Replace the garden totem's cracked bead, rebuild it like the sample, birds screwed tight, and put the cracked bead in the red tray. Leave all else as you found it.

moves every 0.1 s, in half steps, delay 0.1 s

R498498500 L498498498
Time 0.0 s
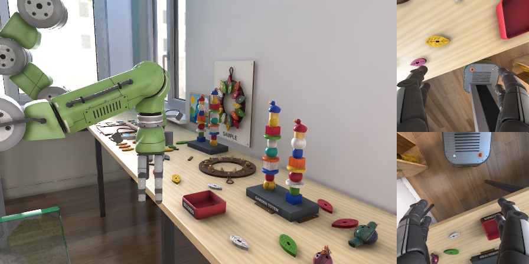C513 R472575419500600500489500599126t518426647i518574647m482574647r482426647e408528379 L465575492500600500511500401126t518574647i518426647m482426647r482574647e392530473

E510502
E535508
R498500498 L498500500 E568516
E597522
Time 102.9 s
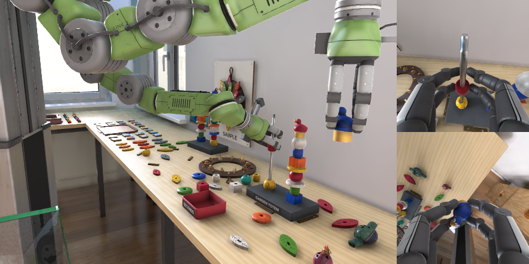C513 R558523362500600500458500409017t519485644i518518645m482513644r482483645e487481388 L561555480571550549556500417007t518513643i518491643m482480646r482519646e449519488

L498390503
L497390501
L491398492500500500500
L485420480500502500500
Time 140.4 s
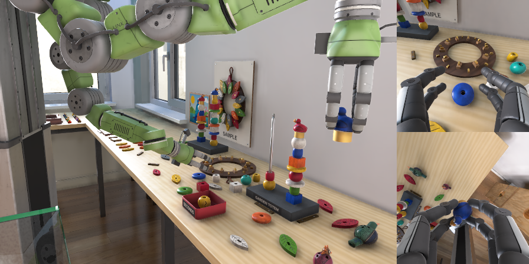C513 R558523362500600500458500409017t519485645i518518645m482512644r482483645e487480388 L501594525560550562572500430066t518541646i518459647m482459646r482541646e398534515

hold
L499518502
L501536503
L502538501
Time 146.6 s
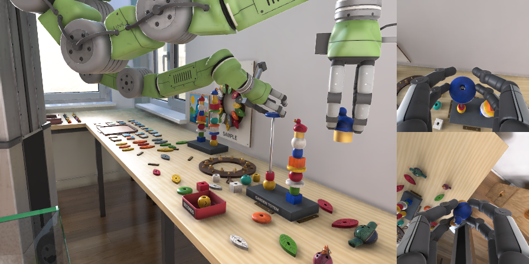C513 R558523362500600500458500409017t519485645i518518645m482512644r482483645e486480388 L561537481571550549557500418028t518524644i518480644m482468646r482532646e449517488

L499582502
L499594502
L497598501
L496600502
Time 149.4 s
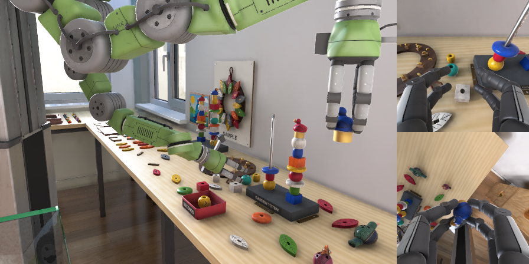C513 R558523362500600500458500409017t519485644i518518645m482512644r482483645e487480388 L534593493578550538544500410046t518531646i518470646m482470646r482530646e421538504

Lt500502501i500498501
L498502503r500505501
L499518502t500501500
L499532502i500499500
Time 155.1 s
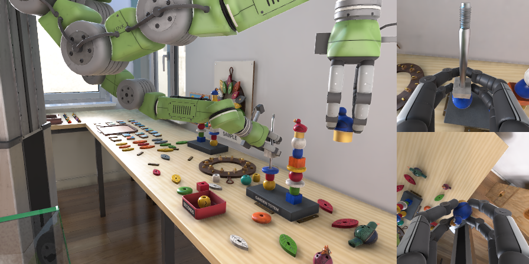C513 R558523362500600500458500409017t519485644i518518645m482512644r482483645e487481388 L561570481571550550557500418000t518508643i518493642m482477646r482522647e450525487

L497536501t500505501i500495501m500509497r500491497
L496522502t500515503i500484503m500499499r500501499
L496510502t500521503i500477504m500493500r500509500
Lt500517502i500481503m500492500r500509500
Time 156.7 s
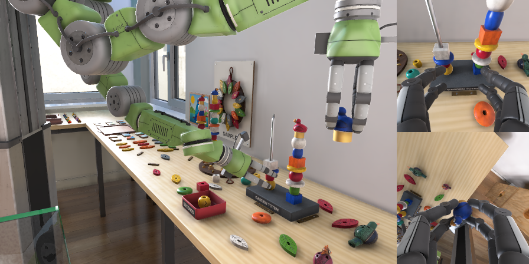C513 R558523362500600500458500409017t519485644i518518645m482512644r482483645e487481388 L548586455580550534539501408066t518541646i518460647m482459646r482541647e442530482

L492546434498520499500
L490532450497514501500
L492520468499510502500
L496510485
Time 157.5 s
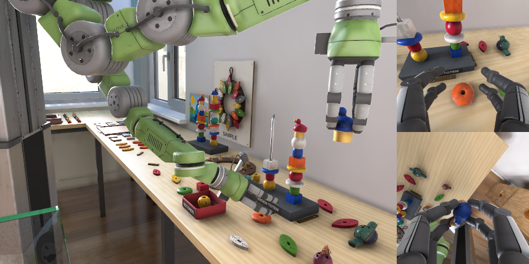C513 R558523362500600500458500409017t519485644i518518645m482512644r482483645e487481388 L547595443583550524528500404066t518541647i518459647m482459646r482541647e445530476

hold
L499516502
Ri501483493m501494498r501515494 L499534502
L499536502
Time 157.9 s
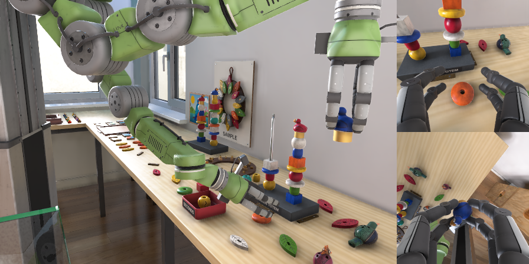C513 R557523362500600500458500409017t519485644i518518645m482512644r482483645e487481388 L547599443583550525528500404066t518541647i518459647m482459646r482541647e447529474

L499528502t500497500i500503500m500503500r500497500
Ri501483493m501494498r501515494 L498518503t500491500i500508500m500508500r500492500
Ri501483493m501494498r501515494 L498508503t500488500i500512500m500512500r500488500
Ri501483493m501494498r501515494 L496502502t500488500i500512500m500512500r500488500
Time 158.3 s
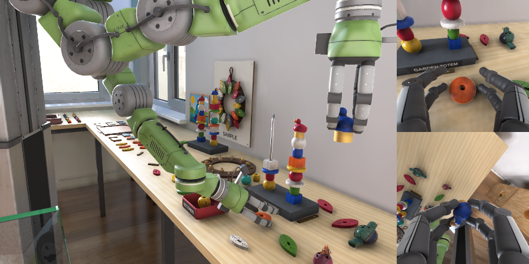C513 R558523362500600500458500409017t519485644i518518645m482512644r482483645e487481388 L547604443583550525528500404052t518533647i518466647m482465646r482535647e450528471

Ri501483493m501494498r501515494 Lt500498500i500503500m500503500r500497500
Ri501483493m501494498r501515494 Lt500498499i500504499m500506499r500493498
Ri501483493m501494498r501515494 Lt500496498i500508497m500512497r500488497
Ri501483493m501494498r501515494 Lt500494498i500510497m500513497r500486497
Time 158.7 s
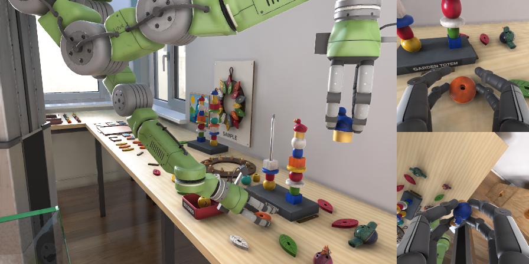C513 R558523362500600500458500409017t519485644i518518645m482512644r482483645e487481388 L547604442583550524528500404038t518527646i518473646m482467647r482532646e450527471

Rt499506498i501483493m501494498r501515494 Lm500513497r500487497
Ri501483493m501494498r501515494
Ri501483493m501494498r501515494 Li500501500
Ri501483493m501494498r501515494
Ri501483493m501494498r501515494
Ri501483493m501494498r501515494
Ri501483493m501494498r501515494 L498490503
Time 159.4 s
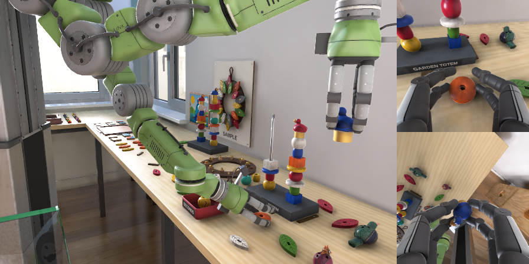C513 R558523362500600500458500409017t519485644i518518645m482512644r482483645e487481388 L547604442583550524528500404028t518523644i518480644m482468646r482532646e450527471

Ri501483493m501494498r501515494 L498474503
Ri501483493m501494498r501515494 L498450503
Ri501483493m501494498r501515494 L499424509498496499500
Ri501483493m501494498r501515494 L500404514498492499500
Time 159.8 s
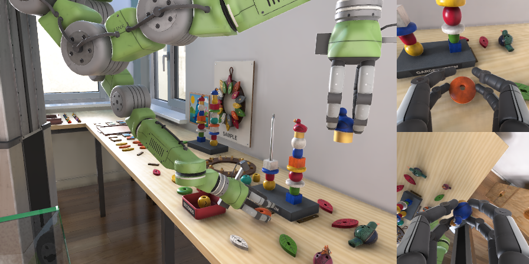C513 R558523362500600500458500409017t519485644i518518645m482512644r482483645e487481388 L547596443583550525528500404028t518523644i518480644m482468646r482532646e445529476

Ri501483493m501494498r501515494 L502396523501490498500
Ri501483493m501494498r501515494 L505396532501488498500
Ri501483493m501494498r501515494 L507396536501488498500
Ri501483493m501494498r501515494 L507398539500486500500
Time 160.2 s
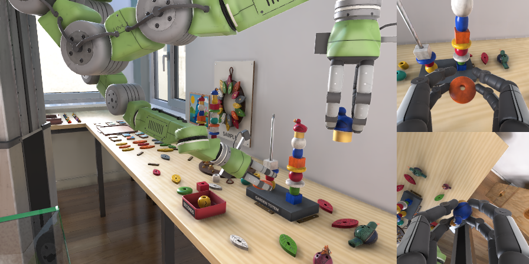C513 R558523362500600500458500409017t519485644i518518645m482512644r482483645e487481388 L548574448581550530535499406028t518523644i518480644m482468646r482532646e441527481

Ri501483493m501494498r501515494 L506398541500486500500
Ri501483493m501494498r501515494 L506398541501486498500
Ri501483493m501494498r501515494 L508398542501484498500
Ri501483493m501494498r501515494 L508400542503484499500
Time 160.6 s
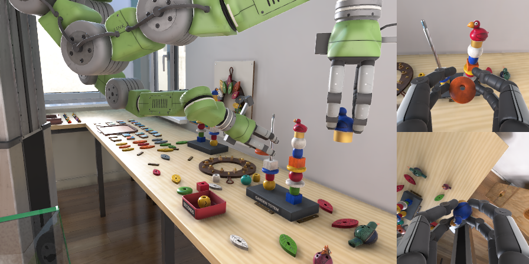C513 R558523362500600500458500409017t519485644i518518645m482512644r482483645e487481388 L550552457578550538544499410028t518523644i518480644m482468646r482532646e442522483

Ri501483493m501494498r501515494 L508398542503486499500
Ri501483493m501494498r501515494 L512404547500486500500
Ri501483493m501494498r501515494 L520412557500488500500
Ri501483493m501494498r501515494 L529436568500490500500e527468511
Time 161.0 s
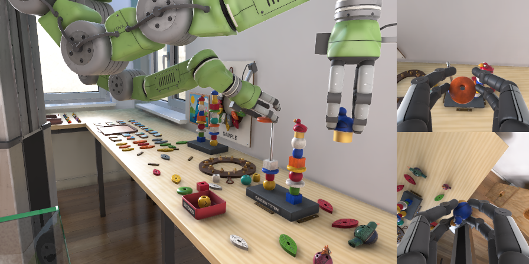C513 R558523362500600500458500409017t519485644i518518645m482512644r482483645e487481388 L552533465574550545552500415028t518523644i518480644m482468646r482532646e445516483

Ri501483493m501494498r501515494 L539478575500492500500
Ri501483493m501494498r501515494 L537514563
Ri501483493m501494498r501515494 L520534535501498498500
Ri501483493m501494498r501515494 L504534512
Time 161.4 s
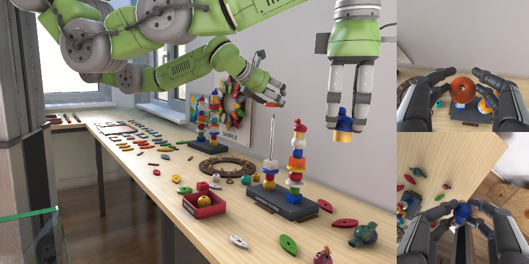C513 R558523363500600500458500409017t519485644i518518645m482512644r482483645e487481388 L561528481571550549557500418028t518523644i518480644m482468646r482532646e450513487

Ri501483493m501494498r501515494 L496532502
L496522499
hold
hold
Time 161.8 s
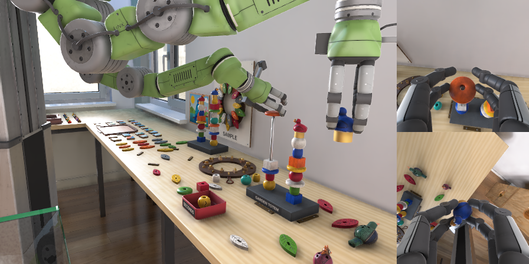C513 R558523362500600500458500409017t519485644i518518645m482512644r482483645e487481388 L561534481571550549557500418028t518523644i518480644m482468646r482532646e449515488

hold
hold
hold
hold
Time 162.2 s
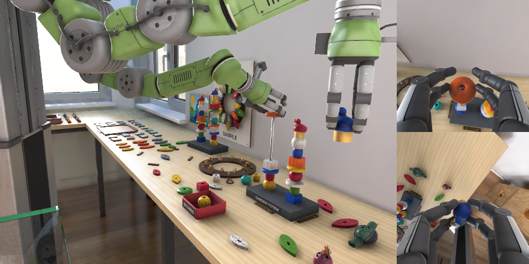C513 R558523362500600500458500409017t519485644i518518645m482512644r482483645e487481388 L561534481571550549557500418028t518523644i518480644m482468646r482532646e449516488

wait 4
L496518502
L496540502
L499566502
L497584501
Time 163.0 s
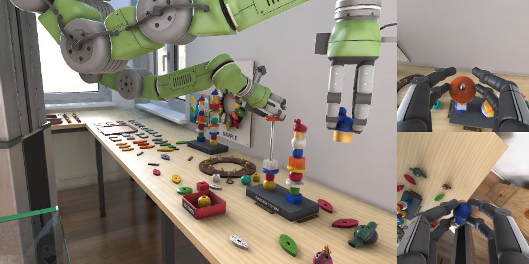C513 R558523362500600500458500409017t519485644i518518645m482512644r482483645e487481388 L561539481571550549557500418028t518523644i518480644m482468646r482532646e449517488

L496596502
L496598502
L497584501
L497564501
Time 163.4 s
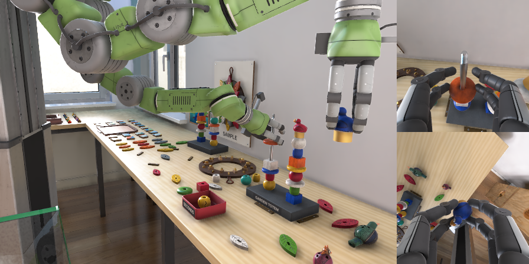C513 R558523362500600500458500409017t519485644i518518645m482512644r482483645e487481388 L561562481571550550557500418028t518523644i518480644m482468646r482532646e449523488

L496544502t500504501i500495502m500508499r500493499
L496526502t500512502i500486503m500498500r500502500
L496510502t500517502i500480502m500492500r500509500
Lm500491500r500509500
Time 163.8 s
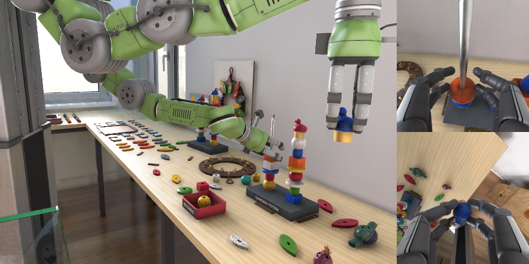C513 R558523362500600500458500409017t519485644i518518645m482512644r482483645e487481388 L561571481571550550557500418043t518531646i518472646m482466647r482533646e450525487

Li500490500r500508500
L499498502m500497500r500503500
hold
L496498499
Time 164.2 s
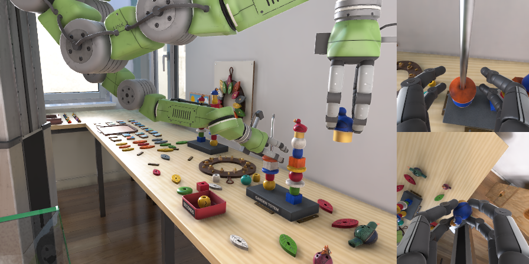C513 R558523362500600500458500409017t519485644i518518645m482512644r482483645e487481388 L561571481571550549557500418066t518541647i518459646m482459647r482541646e450525487

L483496493
L468494483
L447490479500504500500
L430492482500506500500t500497500i500503500m500503500r500497500
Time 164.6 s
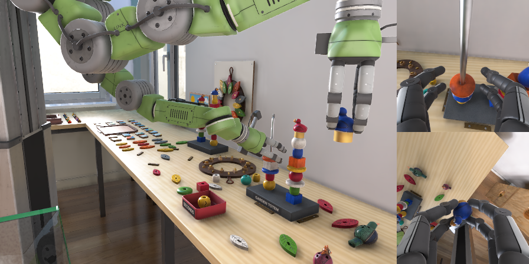C513 R558523362500600500458500409017t519485644i518518645m482512644r482483645e487481388 L558570479571550549557500418066t518541647i518459646m482459647r482541646e447526487

L428504517500510500500t500495500i500505500m500505500r500495500
L439516555500514500500t500495500i500505500m500505500r500495500
L457532577500518500500t500498500i500502500m500502500r500498500
L476544582500520500500t500495499i500508499m500508499r500492499
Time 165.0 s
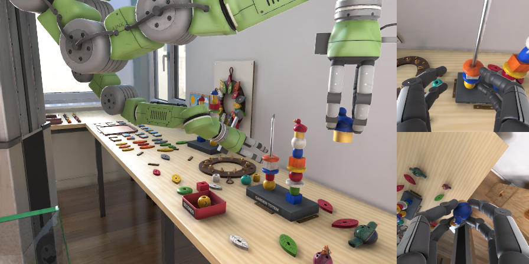C513 R557523362500600500458500409017t519485644i518518645m482512644r482483645e487480388 L544571481575550543550500413058t518537647i518463646m482463647r482537646e432531496

L492552579501520498500t500499500i500502500m500502500r500498500
L506556574501520498500t500495499i500507499m500507499r500493499
L513558567500518500500t500501501i500498501m500498501r500502501
L516554559500514500500t500501500m500498500
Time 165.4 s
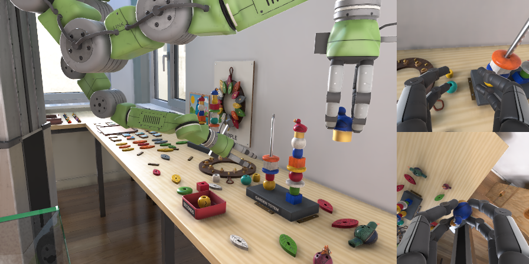C513 R558523363500600500458500409017t519485644i518518645m482512644r482483645e487480388 L543584500581550530534500406049t518533646i518468646m482468646r482532646e420536506

L515542546501510498500
L511526529499506497500t500501500
L504514515
hold
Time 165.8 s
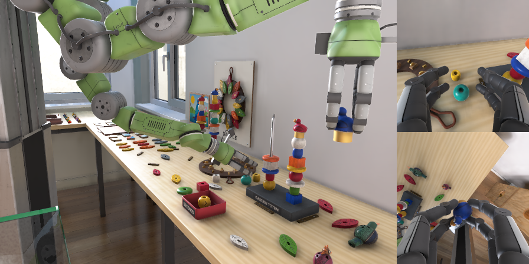C513 R558523362500600500458500409017t519485644i518518645m482512644r482483645e487481388 L546592508583550524528500404053t518535646i518465647m482465646r482535647e421537507

hold
hold
L499518502
L499536502501500503500
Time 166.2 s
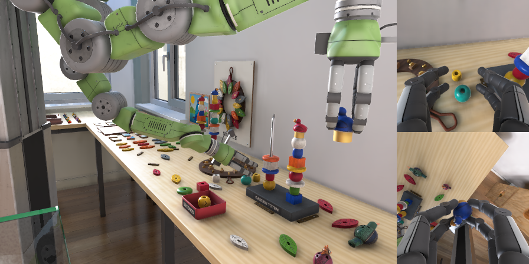C513 R557523362500600500458500409017t519485644i518518645m482512644r482483645e487481388 L546594508583550524528500404054t518535647i518465647m482465646r482535647e422538507

L499536502
L500528500t500497500i500503500m500502500r500497500
L497520501t500492500i500509500m500508500r500491500
L497510501t500488500i500513500m500512500r500487500
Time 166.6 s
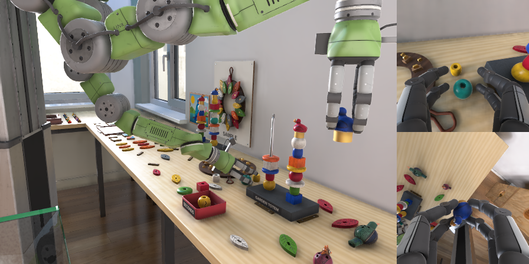C513 R558523362500600500458500409017t519485644i518518645m482512644r482483645e487481388 L546601508583551524528500404048t518532647i518468647m482467646r482532647e424539507

Lt500488500i500513500m500512500r500487500
Lt500495500i500506500m500510500r500494500
Lt500498500i500502499m500501500r500497499
Lt500498499i500505498m500506498r500492497
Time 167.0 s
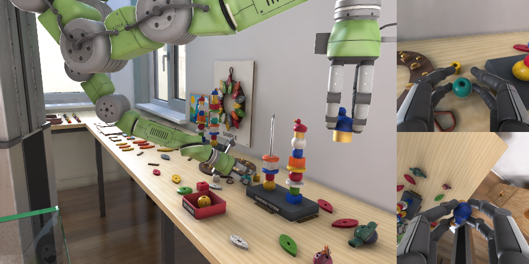C513 R557523362500600500458500409017t519485644i518518645m482512644r482483645e487481388 L546601508583551524528500404027t518522647i518479647m482474647r482526648e424539507

L496496502t500494497i500510496m500511496r500486495
L496482502t500492497i500512496m500515495r500484495
L499460502
L501432498499498497500
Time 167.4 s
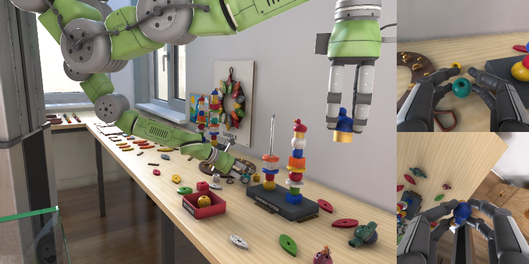C513 R558523362500600500458500409017t519485644i518518645m482512644r482483645e487481388 L546599508583551524528500404010t518515644i518489643m482474647r482524647e424539507

L500412493501494498500i500501500
L498400484500490500500
L500396478500490500500
L501398474500488500500
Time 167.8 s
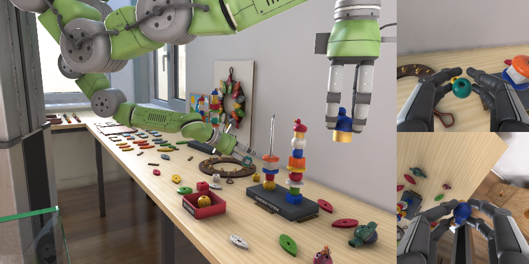C513 R557523362500600500458500409017t519485644i518518645m482512644r482483645e487481388 L546577505581550529534500406007t518513644i518491643m482474647r482524647e421533507

L503398471500486500500
L503398471500486500500
L501396469500486500500
L501396469500486500500
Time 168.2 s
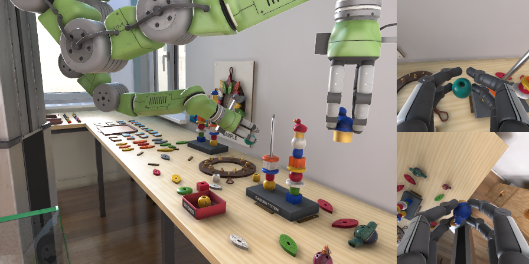C513 R558523362500600500458500409017t519485644i518518645m482512644r482483645e487481388 L547555498578550537543500410007t518513644i518491643m482474647r482524647e426528503

L501396469500486500500
L501396469500486500500
L505400467500488500500
L521410461500488500500
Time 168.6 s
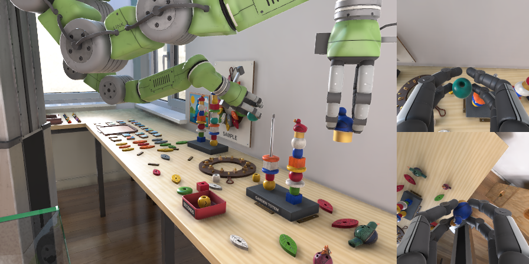C513 R558523362500600500458500409017t519485644i518518645m482512644r482483645e487481388 L548533491574550544551500414007t518513644i518491643m482474647r482524647e434520497

L539424456500490500500
L556464456500492500500
L562506462
L540530476
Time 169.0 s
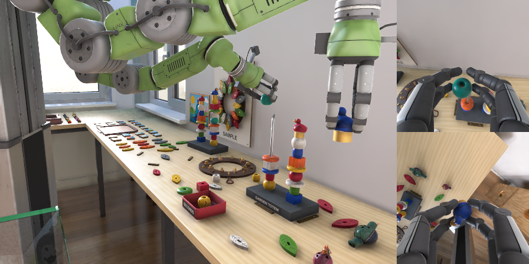C513 R558523362501600500458500409017t519485644i518518645m482512644r482483645e487481388 L558524483571550549557501418007t518513644i518491643m482474647r482524647e446513490

L512538493
L496534502
L492524504
L495514504498500499500
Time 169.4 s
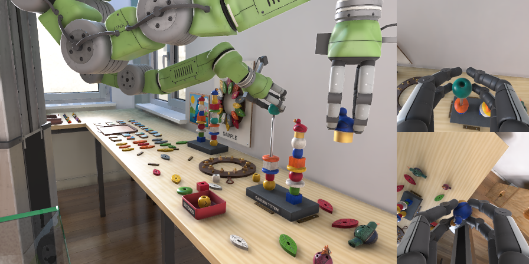C513 R557523363501600500458500409017t519485644i518518645m482512644r482483645e486481388 L561531481571550549557500418007t518513644i518491643m482474647r482524647e450514487

hold
hold
hold
hold
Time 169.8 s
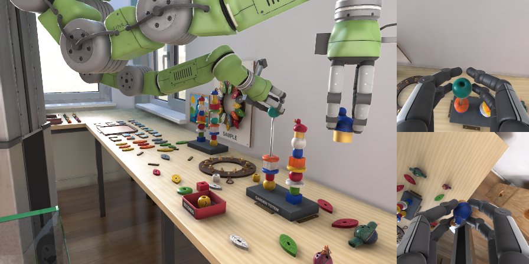C513 R558523362500600500458500409017t519485644i518518645m482512644r482483645e487481388 L561533480571550549557500418007t518513644i518491643m482474647r482524647e450514487

hold
L496514502
L496534502
L497560501
